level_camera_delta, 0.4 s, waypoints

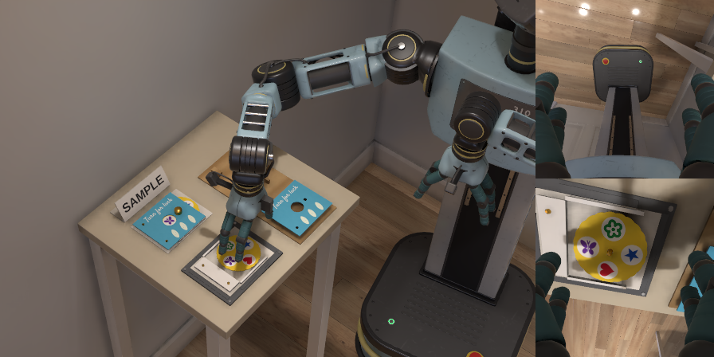R -15 1432 1111, -2 100 -3, 47 4 88, 111, tips 19 -64 131, 19 64 131, -19 64 131, -19 -63 131. L 381 1293 1084, 0 100 0, -88 0 47, 112, tips 19 66 131, 19 -66 131, -19 -66 131, -19 66 131. Base. Camera 1496, 1 75 66, 100 -2 0

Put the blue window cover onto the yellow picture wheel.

R568493568503399501501t500500500i500500500m500500500r500500500 L500500500 B500500500
